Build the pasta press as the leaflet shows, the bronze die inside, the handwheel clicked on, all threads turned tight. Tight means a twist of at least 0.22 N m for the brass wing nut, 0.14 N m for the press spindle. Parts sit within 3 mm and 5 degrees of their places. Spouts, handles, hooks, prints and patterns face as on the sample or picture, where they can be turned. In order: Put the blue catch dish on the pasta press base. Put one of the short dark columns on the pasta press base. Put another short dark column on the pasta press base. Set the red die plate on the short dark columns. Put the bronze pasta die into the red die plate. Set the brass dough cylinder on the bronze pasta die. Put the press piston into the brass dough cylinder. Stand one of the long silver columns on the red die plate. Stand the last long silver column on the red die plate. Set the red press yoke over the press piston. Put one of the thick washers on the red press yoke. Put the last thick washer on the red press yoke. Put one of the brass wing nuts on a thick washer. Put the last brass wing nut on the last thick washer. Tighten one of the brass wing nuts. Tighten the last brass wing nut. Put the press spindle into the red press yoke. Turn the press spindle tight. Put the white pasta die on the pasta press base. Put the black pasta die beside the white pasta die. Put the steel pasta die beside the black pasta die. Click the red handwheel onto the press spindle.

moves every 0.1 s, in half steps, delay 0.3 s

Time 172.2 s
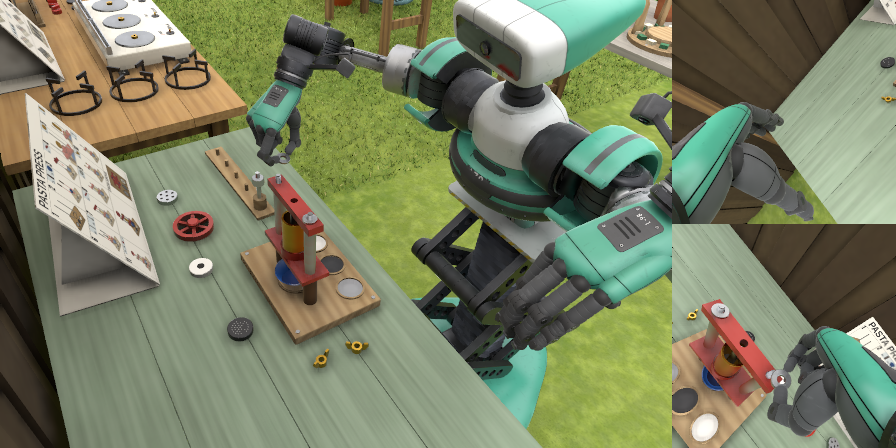C542 R479642449505600498438502422010t518529607i518564608m506545563r490543556l478542551e495629548 L562603335501600500597500525096t515512623i521394624m504394625r487393622l472396602e625626349

hold
hold
R500500500
hold
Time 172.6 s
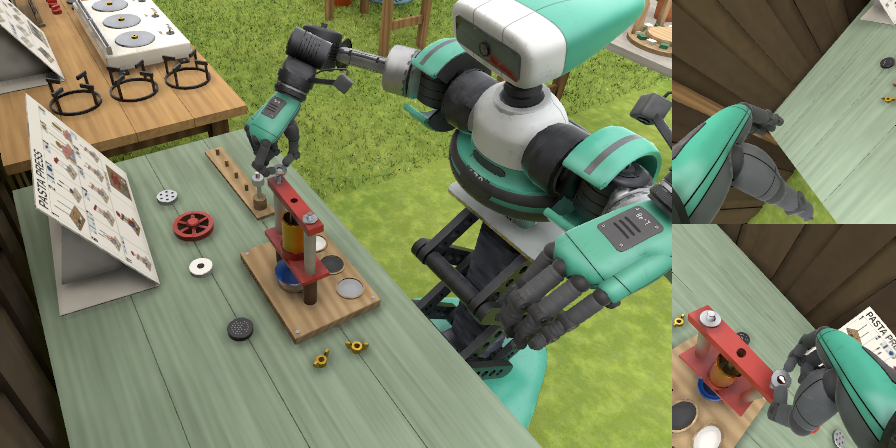C542 R478645446505600497432501427010t518529607i518563608m506545563r490543556l478542551e494628545 L562603335501600500597500525096t515512623i521394624m504394625r487393622l472396602e624626349

R500500500
R499500499
hold
R500500500
hold
Rt499508496
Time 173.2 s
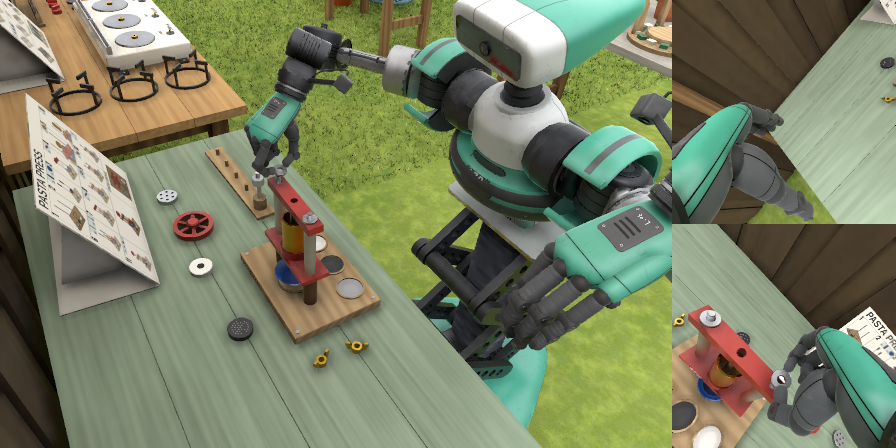C542 R478645446505600497432501427010t518529607i518563608m506545563r490543556l478542551e494629544 L562603335501600500597500525096t515512623i521394624m504394625r487393622l472396602e625626349

hold
R499498501492500491500
R496498504485500481500
R494498506479500476500
R494498506478500474500
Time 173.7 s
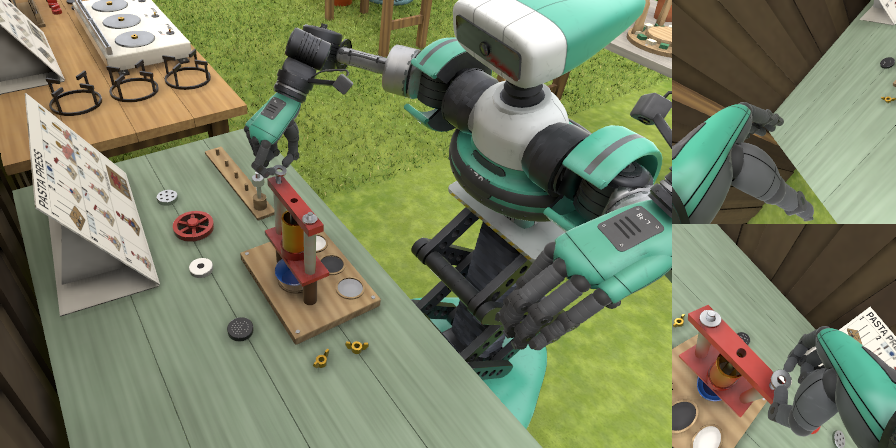C542 R478645446505600497432501427010t517529607i518564608m506545563r490543556l478542551e494629544 L562603335501600500597500525096t515512623i521394624m504394625r487393622l472396602e625626349

R496498504478500474500
R497498503480500477500
R499500501489500486500
R499500501494500494500
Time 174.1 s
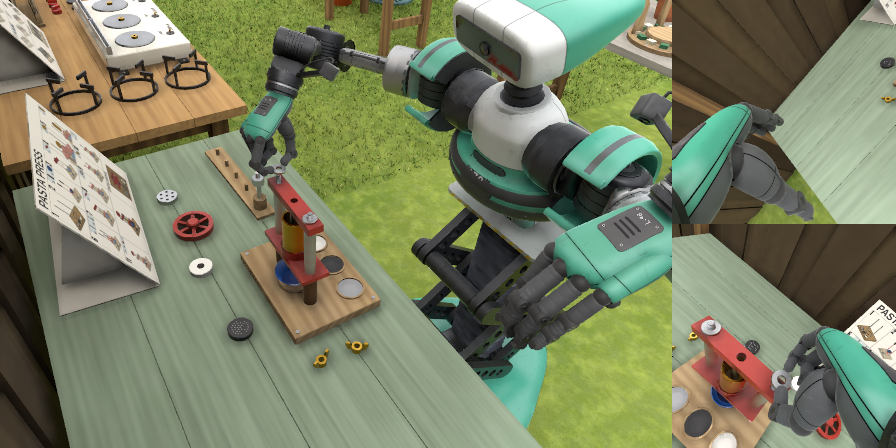C542 R477644446519597485432501427010t517529607i518564608m506545563r490543556l478542551e496631549 L562603335501600500597500525096t515512623i521394624m504394625r487393622l472396602e625626349

hold
hold
hold
hold
